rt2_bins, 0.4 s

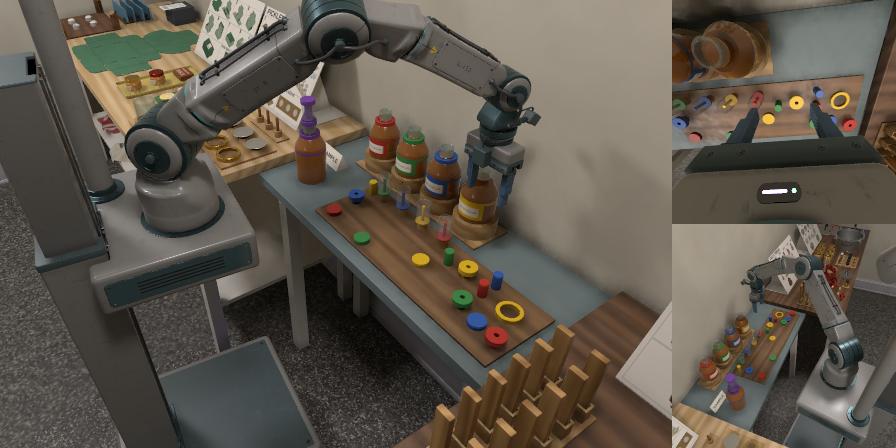R 641 -222 196, 1 -1 -100, 13 -99 1, 74. Base. Camera -25 -903 816, 34 72 -61, 90 -44 -2

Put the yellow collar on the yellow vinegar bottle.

0 111 63 91 128 128 128 84 128 128 128
